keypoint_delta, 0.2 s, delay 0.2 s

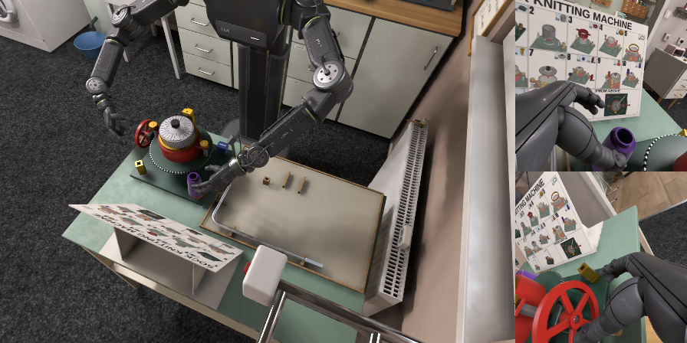R -436 875 743, 91 30 -28, -37 30 -88, 78, tips 12 -6 104, 20 84 105, 6 85 105, -8 34 55, -18 33 50. L -145 828 518, -74 58 34, 39 -4 92, 64, tips 13 -1 105, 20 -78 106, 5 -78 105, -8 -34 56, -18 -33 50. Base. Camera 981, 3 83 55, 100 -4 0

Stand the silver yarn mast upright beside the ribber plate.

R500500500t501499500i500500500r500499499l500500500 L501497499498500497501499505t500500500i499499500m500501500l500500499 B500500500
